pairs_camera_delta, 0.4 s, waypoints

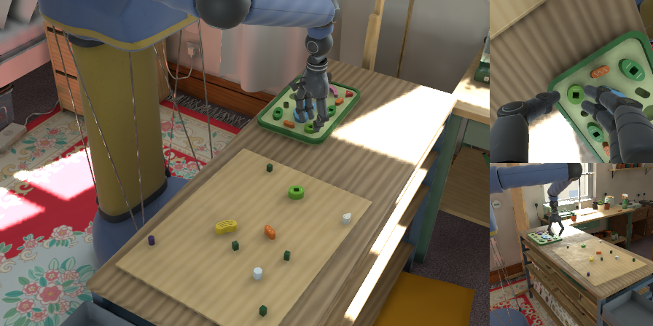R 202 -130 1951, -1 77 63, -39 -59 71, 39, tips 0 -32 177, 15 31 179, -15 29 178. Base. Camera 1185, 1 -78 -63

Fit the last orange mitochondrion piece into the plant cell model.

position x=-46 y=+78 z=-119 rotation rx=-0.5 ry=+20.3 rz=+17.0 grip=-2 thumb thumb_x=+0 thumb_y=+1 thumb_z=+0 index index_x=+0 index_y=-2 index_z=+0 middle middle_x=+0 middle_y=+0 middle_z=+0 | base forward=+0 left=+0 turn_left=+0.0
